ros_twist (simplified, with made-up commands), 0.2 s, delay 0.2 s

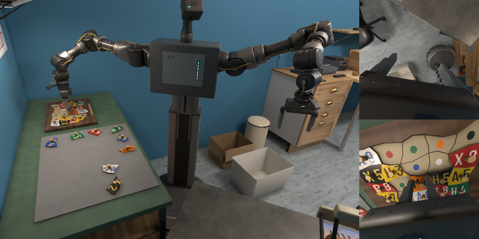R 41 -763 67, 0 -1 -100, -81 -59 0, 30. L 359 522 257, 0 0 -100, 0 -100 0, 110. Base. Camera 1286 155 718, -88 -12 -46, -16 99 4

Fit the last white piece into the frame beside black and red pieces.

right_twist: {linear: {x: 0.205, y: 0.200, z: 0.003}, angular: {x: 0.00, y: 0.00, z: 0.00}}
right_gripper: {position: 0.030}
left_twist: {linear: {x: 0.000, y: 0.000, z: 0.000}, angular: {x: 0.00, y: 0.00, z: 0.00}}
left_gripper: {position: 0.110}
cmd_vel: {linear: {x: 0.000, y: 0.000}, angular: {z: 0.00}}
